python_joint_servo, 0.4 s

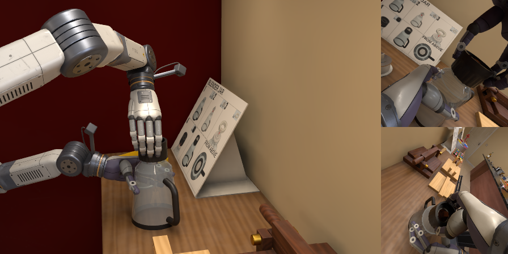R joints 113 13 -129 62 112 -108 156, 604 -213 195, 0 0 -100, -51 -86 0, 63, tips 15 10 125, 21 88 125, 4 88 126, -12 82 122, -27 83 109. L joints 34 -2 -48 83 10 -34 92, 605 -210 96, 14 -93 -34, -99 -15 0, 96, tips 16 17 121, 21 -105 125, 4 -100 125, -12 -101 121, -28 -102 104. Torso joints 624. Base. Camera 12 -1028 541, 63 72 -29, 75 -66 -2
right.servo_j([1.977, 0.230, -2.244, 1.089, 1.956, -1.892, 2.731])
right.gripper.move(0.063)
right.move_thumb(0.015, 0.010, 0.125)
right.move_index(0.021, 0.088, 0.125)
right.move_middle(0.004, 0.088, 0.126)
right.move_ring(-0.012, 0.082, 0.122)
right.move_little(-0.027, 0.083, 0.109)
left.servo_j([0.601, -0.038, -0.843, 1.448, 0.174, -0.595, 1.612])
left.gripper.move(0.096)
left.move_thumb(0.016, 0.017, 0.121)
left.move_index(0.021, -0.105, 0.125)
left.move_middle(0.004, -0.100, 0.125)
left.move_ring(-0.012, -0.101, 0.121)
left.move_little(-0.028, -0.102, 0.104)
torso.move(0.624)
base.move(0.000, 0.000, 0.000)

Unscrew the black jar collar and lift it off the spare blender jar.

right.gripper.move(0.048)
right.move_thumb(0.019, 0.051, 0.114)
right.move_index(0.020, 0.062, 0.122)
right.move_middle(0.005, 0.072, 0.122)
right.move_ring(-0.012, 0.076, 0.121)
left.servo_j([0.600, -0.041, -0.842, 1.447, 0.171, -0.596, 1.612])
left.gripper.move(0.084)
left.move_thumb(0.016, -0.026, 0.126)
left.move_index(0.020, -0.084, 0.129)
left.move_middle(0.004, -0.089, 0.126)
left.move_ring(-0.012, -0.094, 0.122)
left.move_little(-0.028, -0.104, 0.103)
